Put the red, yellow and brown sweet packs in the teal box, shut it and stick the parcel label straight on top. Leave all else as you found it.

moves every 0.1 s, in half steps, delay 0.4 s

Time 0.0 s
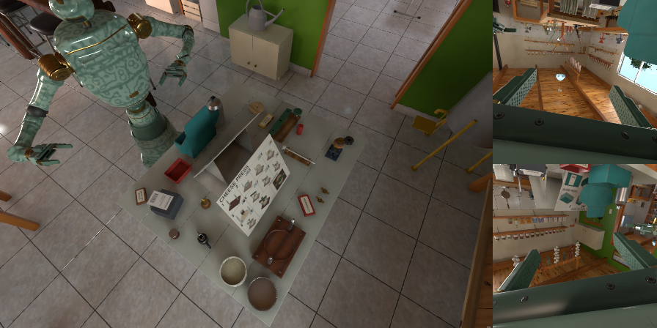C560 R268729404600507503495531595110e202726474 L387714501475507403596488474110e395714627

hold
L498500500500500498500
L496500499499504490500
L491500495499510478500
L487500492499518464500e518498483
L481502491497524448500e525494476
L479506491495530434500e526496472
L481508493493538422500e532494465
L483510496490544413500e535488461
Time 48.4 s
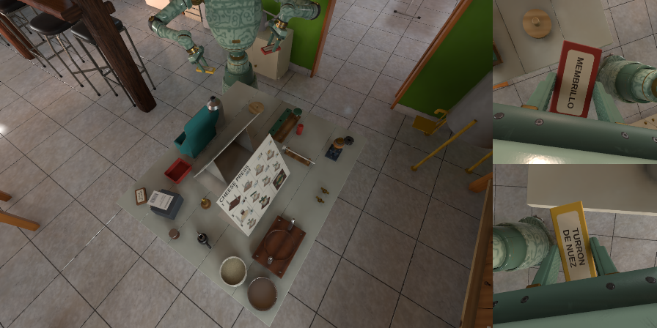C560 R425743572539591489472500404044e348698625 L529716578463592484460500592055e597693635

B498488506
B498491505
B499494503
hold
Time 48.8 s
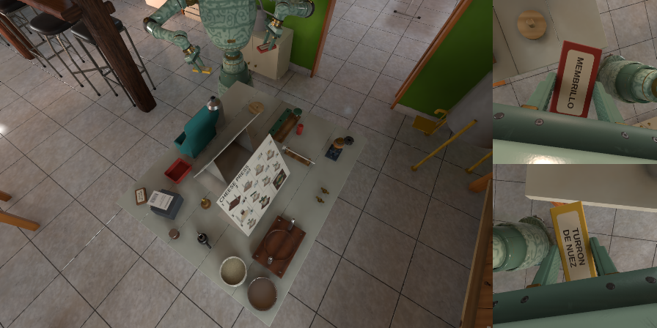C560 R419743572540591490475500403044e341698623 L523716582464592483457500590055e589693641

B500498501
B501494504
B503489507
B505484509
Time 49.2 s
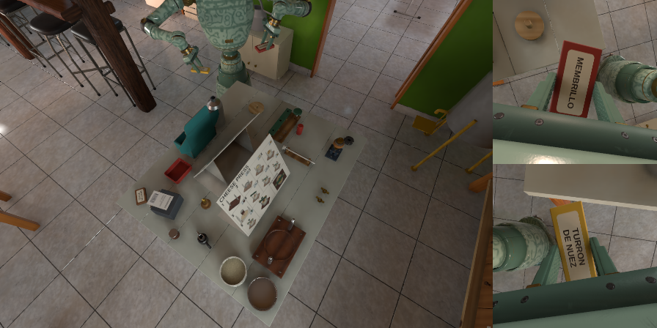C560 R417743571540591491476500403044e338698621 L520716583464592482456500590055e585693643

B506478511
B507473514
B509469517
B510465519
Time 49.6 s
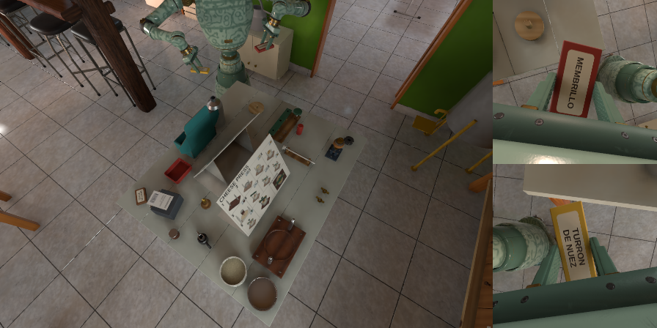C560 R416743570540591491478500403044e336698619 L519716583464591482455500589055e583693644

B512459522
B513455524
B514451526
B515448528
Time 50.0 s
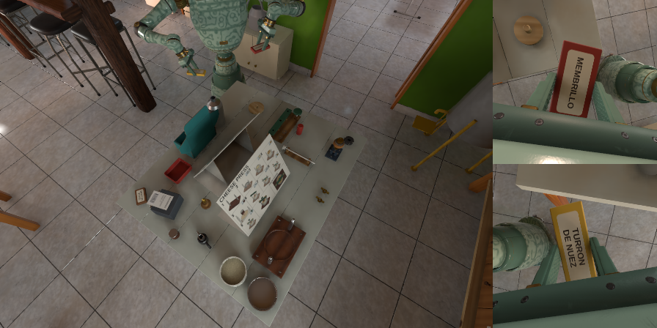C560 R410743564540591493481500402044e328698610 L513716581465591480451500587055e574693645

B516445530
B518441532
B519439533
B519435534
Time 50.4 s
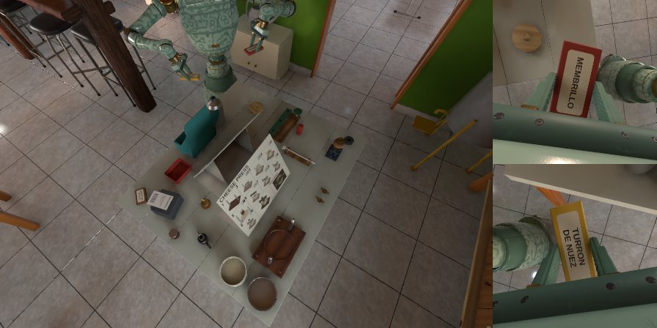C560 R401743553540591495488500401044e316698593 L502716577466591478445500584055e559693645

B520433536
B521432537
B521429538
B521429538
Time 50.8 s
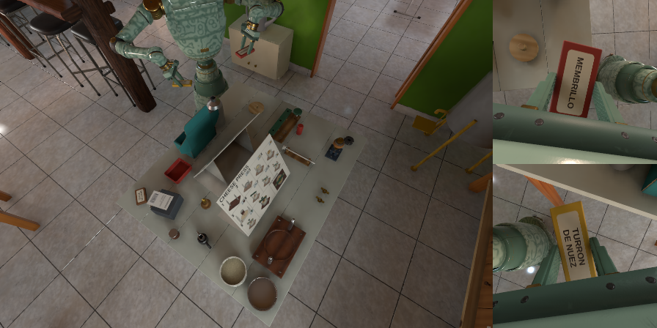C560 R390743538541591499498500400044e302698570 L489716572468591475438500578055e539693644

B522428539
B522428539
B522427539
B522427539
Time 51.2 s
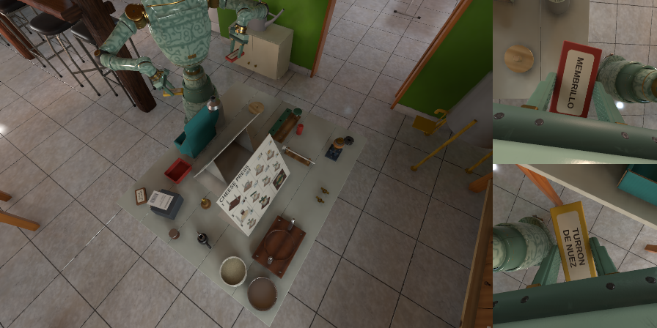C560 R379743519541591504509500400044e288698541 L473716563471591472430500571055e515693641

B522429538
B521429538
B521431537
B521432536
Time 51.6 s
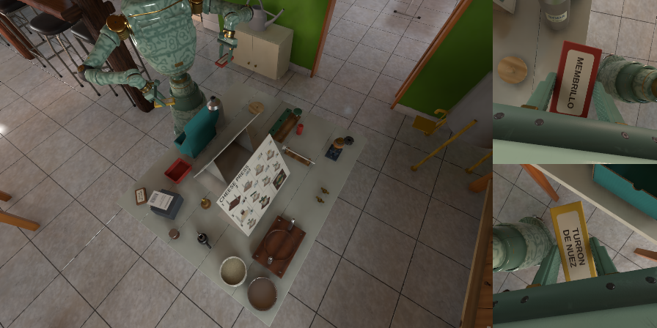C560 R370743500540591508519500402044e277698509 L460716554474591469423500563055e491693634

B520434535
B519437535
B518439533
B517442531
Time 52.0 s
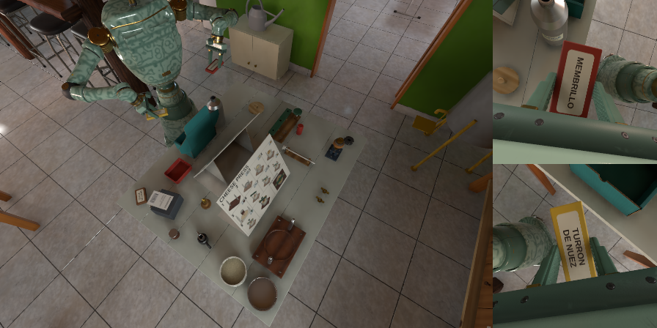C560 R362743475539591513531500405044e269698476 L444716540479591466415500553055e467693625

R500498502 B516445530
B515449527
B514452525
B512457523
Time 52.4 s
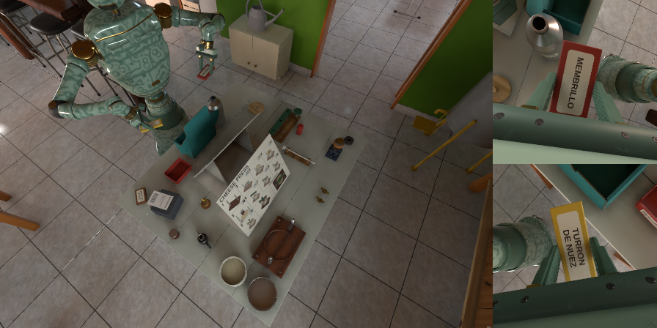C560 R359743455537591517541500409044e266698446 L434716527482592464410500544055e448693615

B511461522
B510465519
B509469516
B507474514
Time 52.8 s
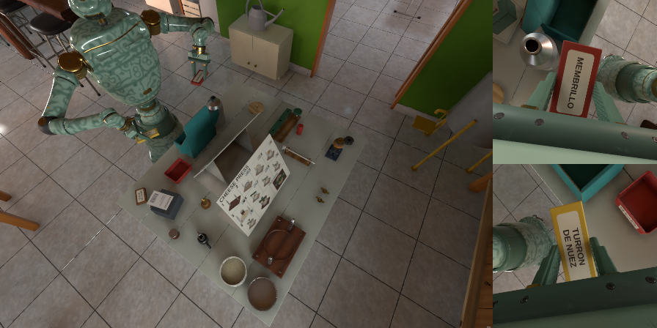C560 R357743440536591520548500412044e265698422 L426716518485592463407500537055e433693605

B506480511
B504484508
B503489505
B502495503
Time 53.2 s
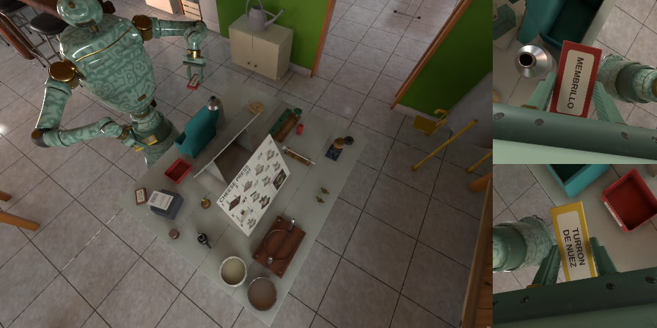C560 R357743426534591522553500415044e266698405 L421716509487592462405500531055e422693597

hold
hold
hold
hold
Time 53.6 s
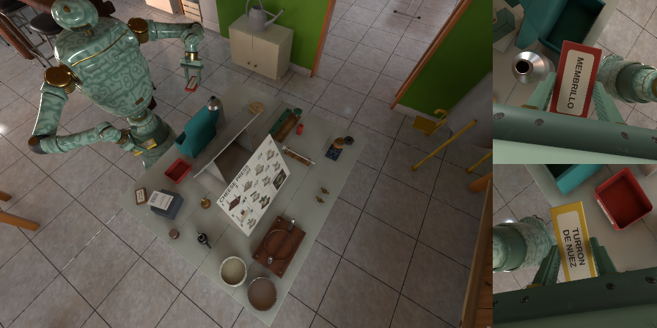C560 R357743421534591523555500417044e267698397 L419716505488592461404500528055e418693594

hold
hold
R500498502 L500500500
R506500501500496500500 L497506492500502500500
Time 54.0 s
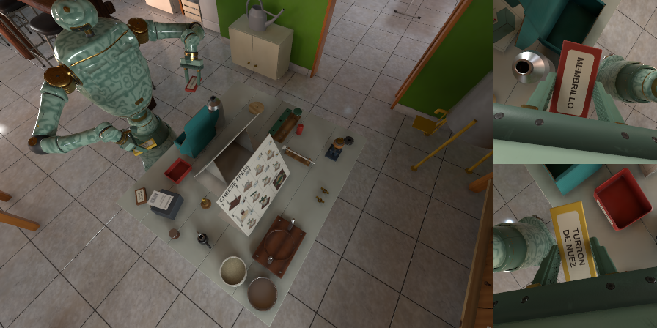C560 R357743421534591523556500417044e267698396 L419716505489591461404500528055e418693594

R516504502500492500500 L493514481500504500500
R531508502500484500500 L491526465500506500500
R543510504500478498500 L491538451500508500500
R553514505500472498500 L487550437500512500500
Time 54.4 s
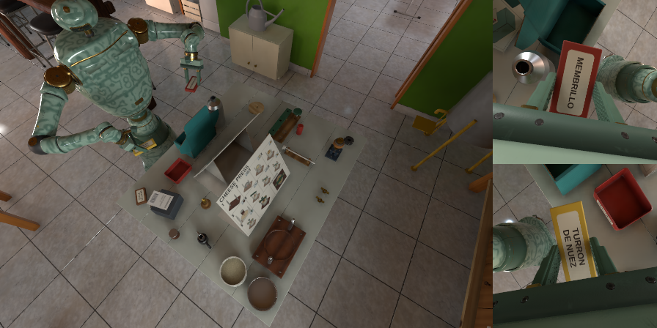C560 R357743421534591523556500417044e267698397 L419716505489591461404500528055e418693593

R559518506500470498500 L484556427498514500500
R557516506500472498500 L484558424498514498500
R549512505498476498500 L484560424498514498500
R535508503498482500500 L482560424500514498500
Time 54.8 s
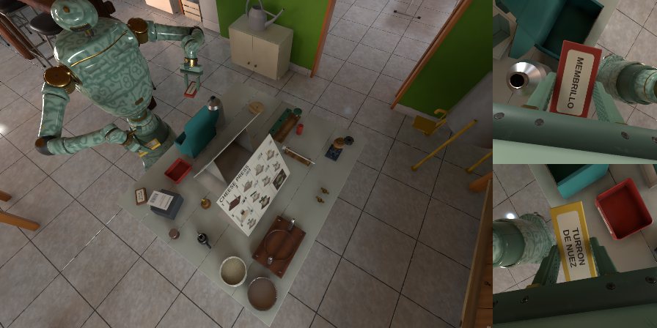C560 R362745421531591526563500422044e274701397 L417721499487592462405500532055e419697587

R520504501500488500500 L484558424498512498500
R510500501 L484560424498512498500
L484558426498514500500e470538425
L485552433500512500500
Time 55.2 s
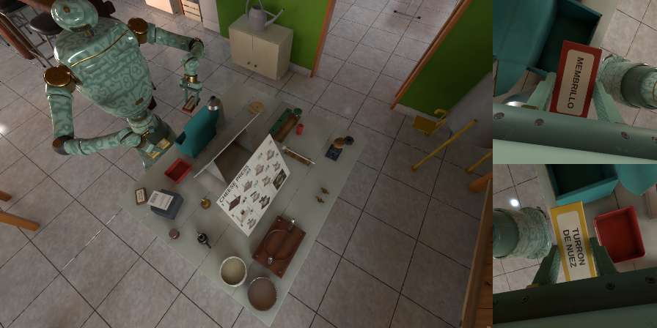C560 R376749422525591532579500439044e289705400 L414735482482592464410500543055e418706571

L486544443500510498500
L490530459498506498500
L495520475498504498500
L498508488
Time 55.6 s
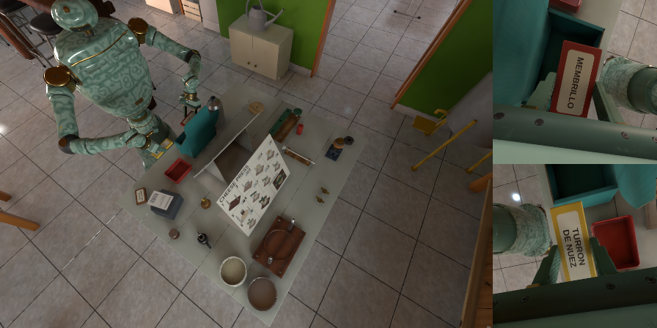C560 R379749423523591534582500443044e293705401 L410748466479591466414499552055e413713555

hold
hold
hold
L504514499
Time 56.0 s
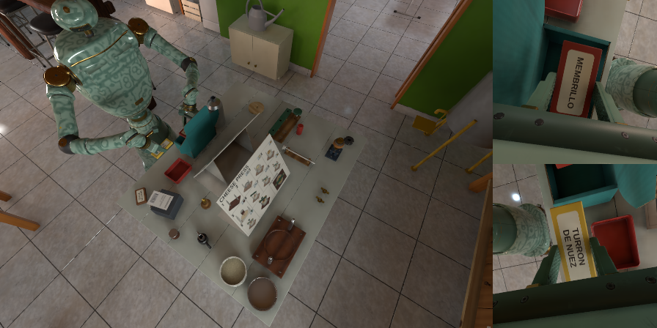C560 R379749422523591534582500443044e293705401 L408755456477592467417500556055e408716546

L509530495
L511546492
L511558492
L508564497
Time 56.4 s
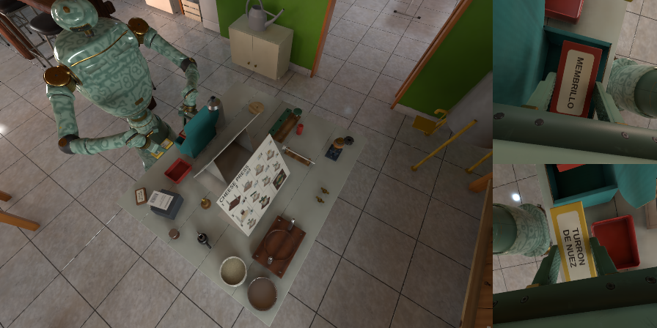C560 R379749422523591534582500443044e293705401 L408756456477592467418500557055e408716545

L502562500
L500560500
L500558502
L500548500
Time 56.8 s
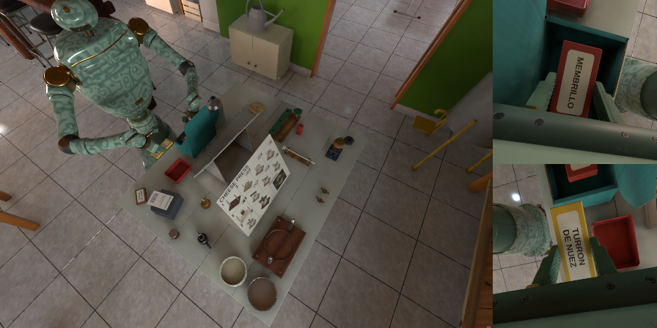C560 R379749422523591534582500443044e293705401 L410767454477592467418500557055e405719543

L500538500
L500526502
L500516502500500500514
hold
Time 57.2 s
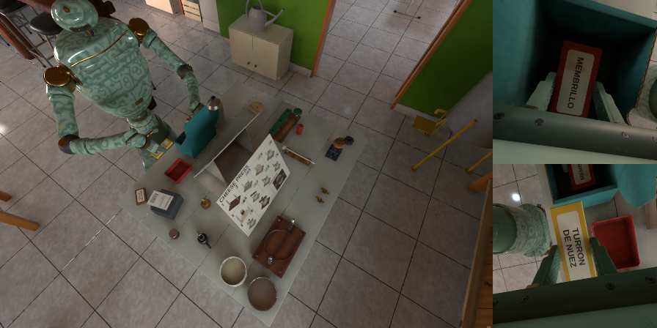C560 R379749422523591534582500443044e293705401 L410779454477592467418500557055e401724542

L500500500
hold
hold
hold
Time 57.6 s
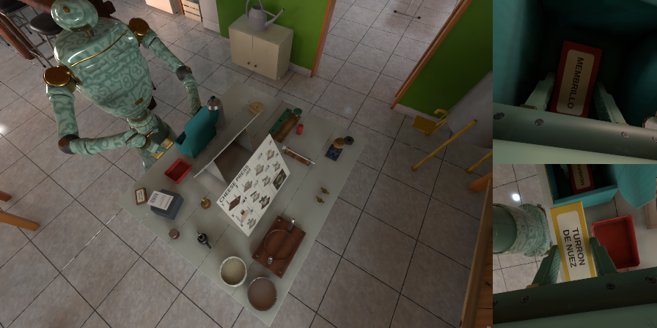C560 R379749422523591534582500443044e293705401 L410786454477591467418500557057e399725541

L498486502
R500500502 L498470502
R507500509 L498448500
R517502520 L498428500
R531504536 L501412510
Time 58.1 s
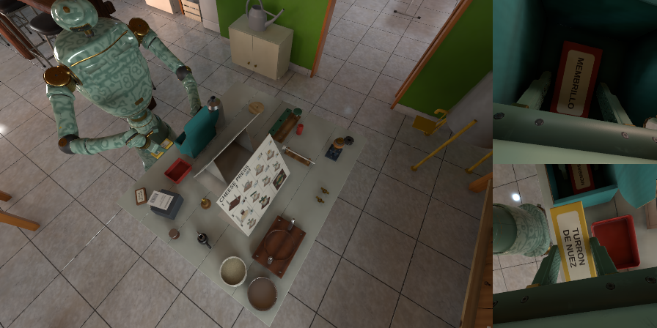C560 R379749422523591534582500443044e293705401 L410785454477592467418500557069e399725540

R545508552 L501404520
R558510567 L501406538
R567512574 L501412554
R569512577 L503420568
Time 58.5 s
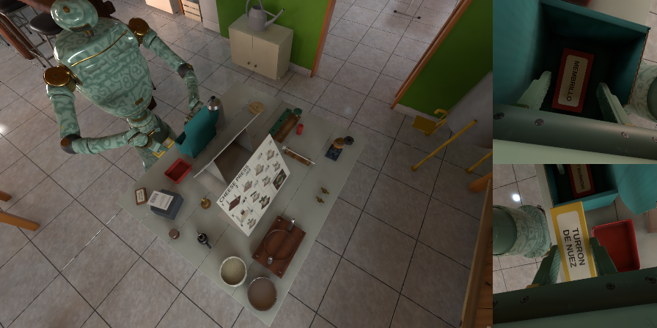C560 R381750425523591534582500443044e295705402 L410773454477592467418500557069e402723542

R569512579 L505424580
R567516578 L506426586
R564520572 L506430586
R554530557 L513432581
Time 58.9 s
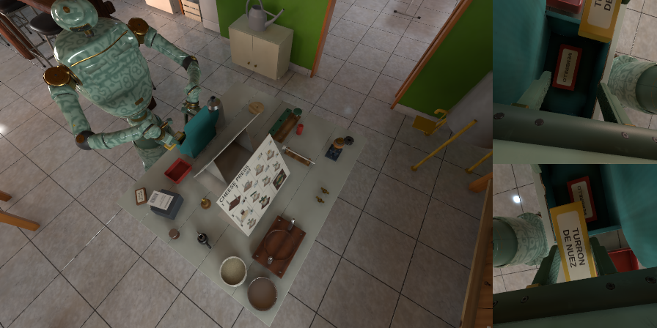C560 R394753439522591534582501443044e308708408 L411754463478592466417501556069e410717551

R542542545 L525434577
R528556528 L542442571
R514564514 L557448565
R505564503 L564458552
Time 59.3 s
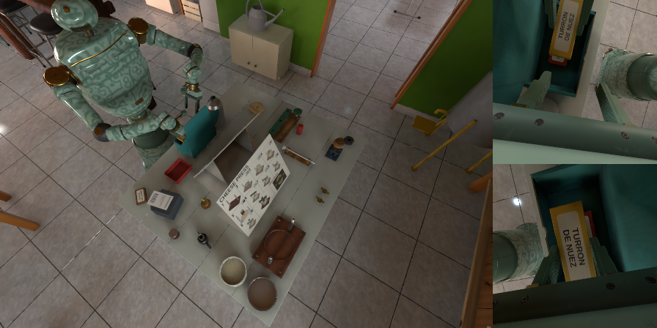C560 R409757455522591534583501444044e323709420 L413739481478591466417501556069e416710567

R500560500 L560466542e504478518
R498546500 L546476530
R498534498 L531486520
R500520498 L515492508
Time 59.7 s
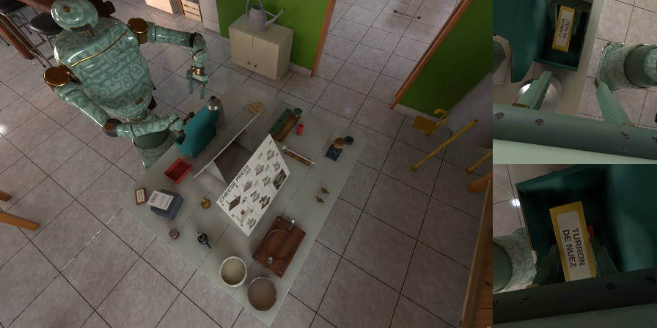C560 R414769460523591534582500443044e330713430 L423727495478591466417501556069e419700580

R498512500500500500514
hold
hold
hold
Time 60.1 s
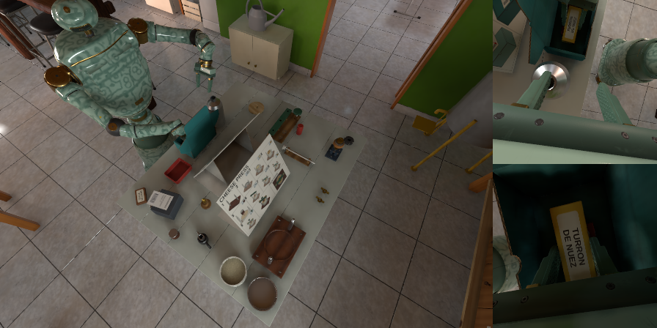C560 R414778460523591534582500443044e330717434 L432723501477591467418500557069e420697583

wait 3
R498486498 L496500503500496500500
R497470496 L494502503500490500500
R495448495 L490504503500482500500
R491432491500502500500 L486508504498476500500
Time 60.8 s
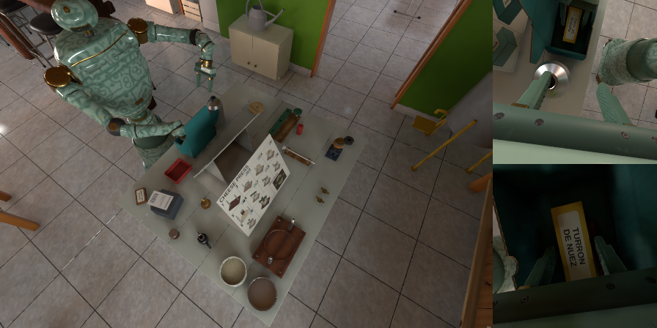C560 R414780460523591534582500443058e330718435 L433722501477591467418500557069e420696583

R483426482500508500500 L482510504498470500500
R475432477500514500521 L480512505500464500500
R466450470500522500500 L481512507500462500500
R457470467500528502500 L481512507498462500500
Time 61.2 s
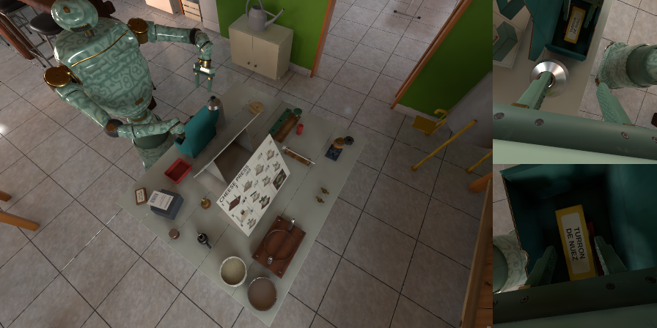C560 R414774459523591534582500443058e329716431 L432723501480592465414500551069e419697585

R450484462500534502500 L481512507498462500500
R448494461500538502500 L481512507498464500500
R446496459500540502500 L479514507498464500500
R446496461500538502500 L481514509500464502500
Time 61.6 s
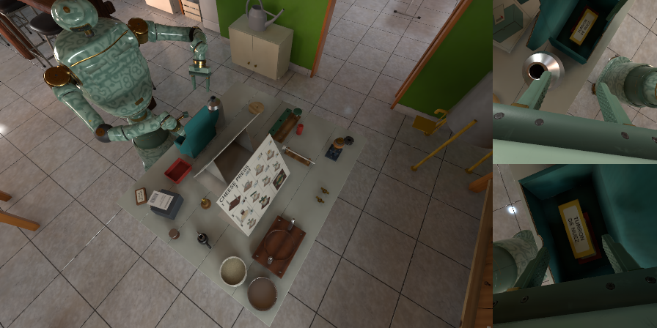C560 R407759454528591530574499433079e323712421 L428726502491591460403500524069e417698591

R446496461500538500500 L483510506500466502500
R446498459500538500500 L485508506500472500500
R446496459500538502500 L489506506500480500500
R446496459500538502500 L492504503500488500500
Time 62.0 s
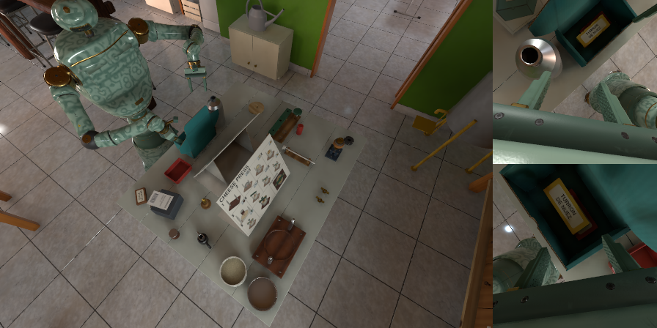C560 R398758446534591522555500417079e310712412 L424729503501591458400501499069e415698596

R446496459500538502500 L496502503500494500500
R446496459500538502500
R448496457500538502500
R451496454500540500500 L500500500
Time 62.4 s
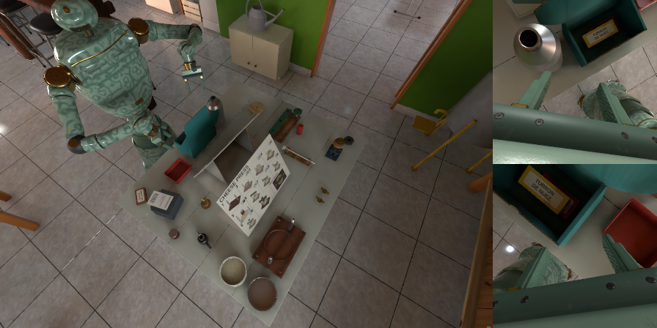C560 R386757438539591512529500404079e297712405 L421731505509591459402500478069e415698598

R457496449498538500500
R462498443498538502500
R468496440500538502500
R471496437500540500500
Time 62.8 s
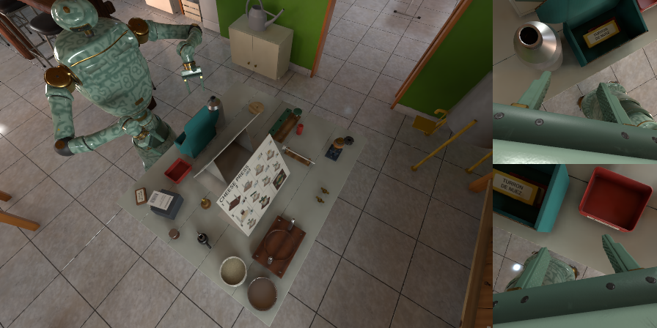C560 R373756427541591499497500400079e285709401 L421731505511591459403500475069e415698598

R471496435498538500500
R471496435498538502500
R471496435500538502500
R473496435500540500500
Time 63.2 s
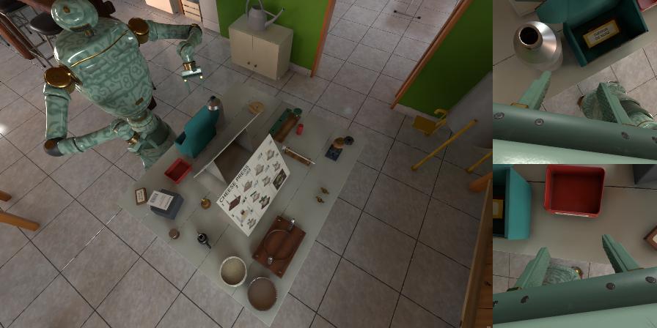C560 R365756415539591488468500405079e276707399 L421731505511591459403500475069e415698598

R471498435498540500500
R471496437498538500500
R469496436500538500500
R469496436500540500500
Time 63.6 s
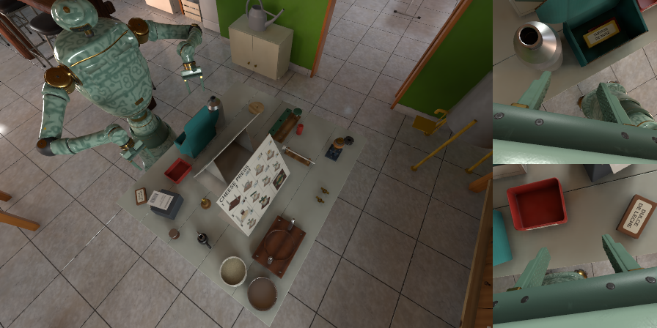C560 R359755401533592477443500418079e271704398 L421731505511591459403500475069e415698598

R472498439500540502500
R472500441498538502500
R475516447498532500500
R480532454498524500500
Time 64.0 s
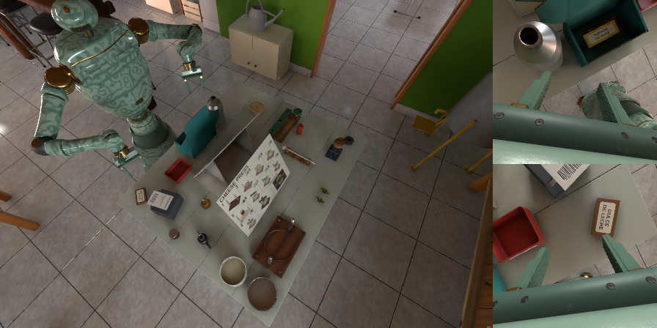C560 R353754387525592469421500438079e267701397 L421731505511591459403500475069e415698598

R487546467500516500500
R493554481500510500500
R497548490
R499534496
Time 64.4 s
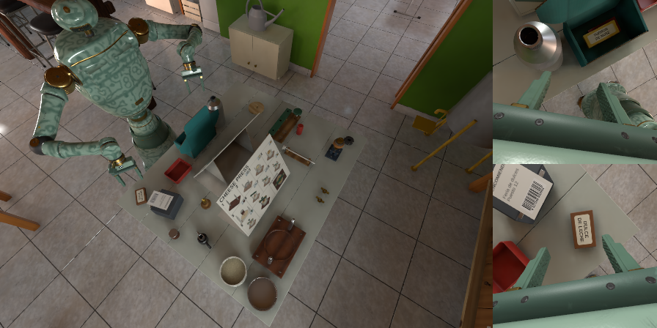C560 R347757375516592463408500461079e266700397 L421731505511591459403500475069e415698598

R500516498
R500504500
hold
hold
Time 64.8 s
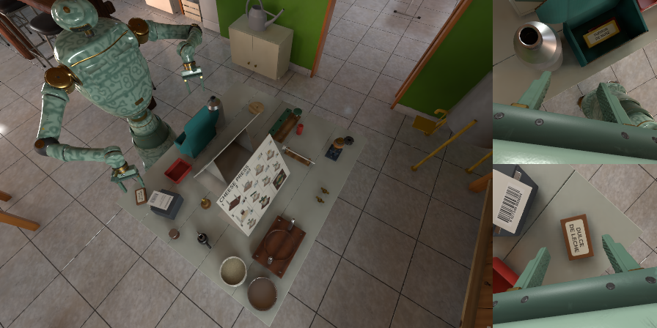C560 R346767371513592462406500467079e267704399 L421731505511591459403500475069e415698598

hold
hold
hold
L498500500
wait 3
R500516498500500500496
R501534496
R501548494e511514507
R501550492e513514506
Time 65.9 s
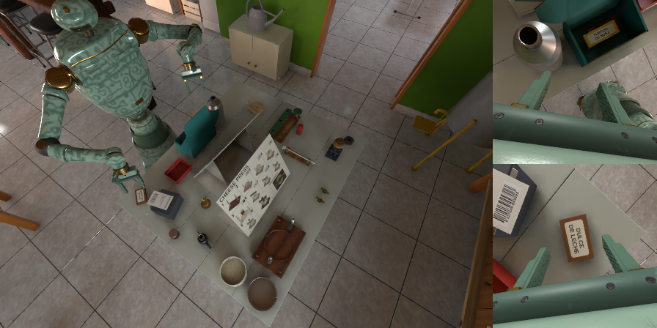C560 R346768371513592462406500466079e268705399 L421731505511591459403500475069e415698598

R501546494
R501538496
R499526496
R500518498
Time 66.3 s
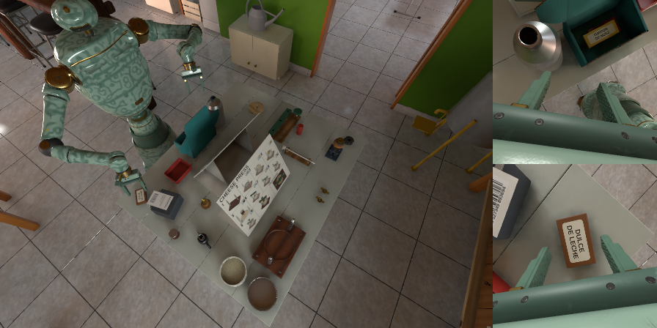C560 R347776370513592462406500467075e269707400 L421731505511591459403500475069e415698598

R500508500
R500502500
hold
R500500500500500500460
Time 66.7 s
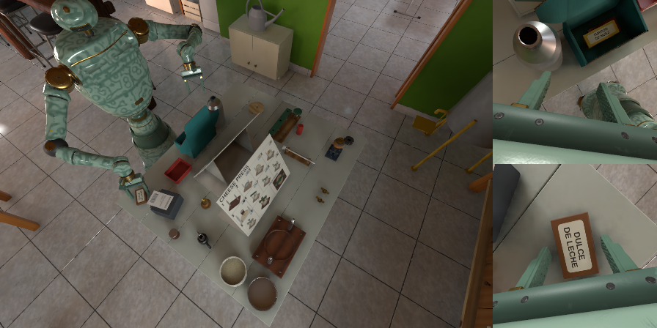C560 R347784368513592462406500466075e271711401 L421731505511591459403500475069e415698598

R500500500500500500460
R500498500500500500460
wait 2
R498500502500500500460
R498500502500500500490
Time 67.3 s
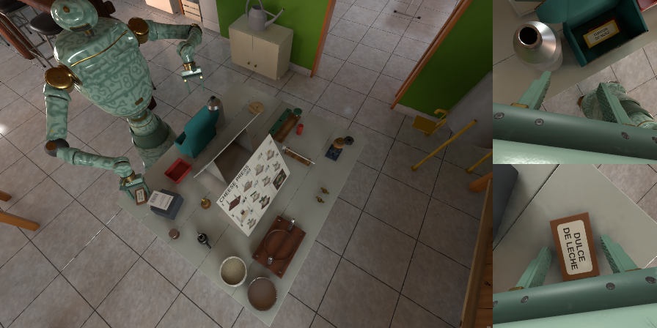C560 R347785368513592462406500466075e272711402 L421731505511591459403500475069e415698598

R498500500500500500490
R498500500500500500490
hold
hold
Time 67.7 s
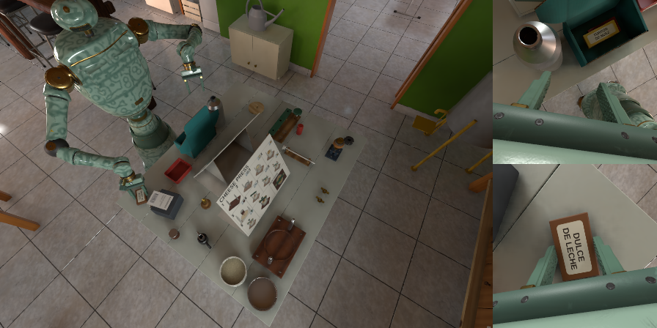C560 R347784368513592462406500466054e272711402 L421731505511591459403500475069e415698598

R500500500
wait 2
R500486500
R500472500
R503454508500496500500
R506444517500490500500
R510446531500482500500
R516452542500476500500
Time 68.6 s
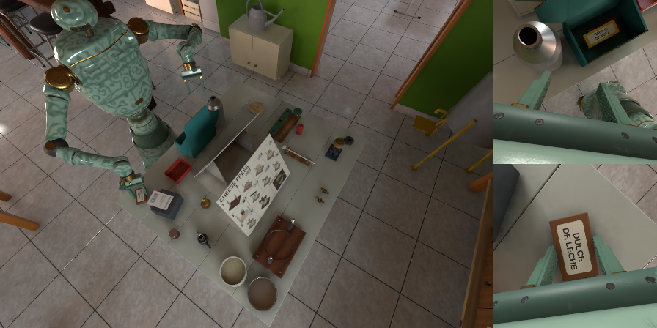C560 R347783368513592462406500466054e271711401 L421731505510591459403500475069e415698598

R522462556500468500500
R523472565500464500500
R524478569500462500500
R524478569502460500500
